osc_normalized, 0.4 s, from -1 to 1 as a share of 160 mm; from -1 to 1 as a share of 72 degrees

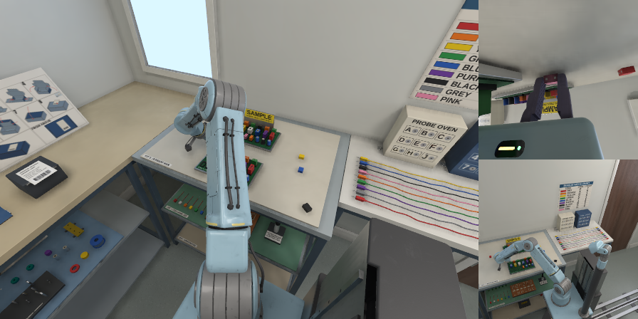R 440 -526 26, -14 -58 -80, 97 -25 2, 21. Base. Head -63 43. Camera -22 111 625, 33 -65 -68, -89 -45 0

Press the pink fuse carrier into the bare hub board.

[-0.027, 0.030, 0.212, -0.037, -0.031, 0.061, 1.00, 0.000, 0.000, 0.000, 0.000, 0.000]
